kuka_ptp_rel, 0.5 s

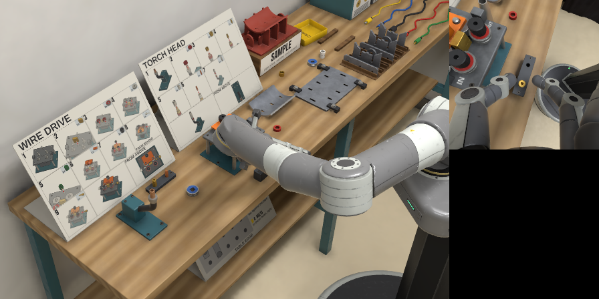R joints -33 79 -73 111 24 65 146, 407 -299 950, -46 -46 -76, -77 64 8, 27, tips 0 -26 176, 30 125 157, 0 24 179, -30 124 157. Torso joints 839. Base. Camera 878 988 2221, -20 -71 -68, -96 26 0

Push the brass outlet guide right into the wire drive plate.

PTP_REL {A1 0.64, A2 2.35, A3 2.24, A4 -0.75, A5 2.77, A6 -1.56, A7 1.15}
GRIP(26.8)
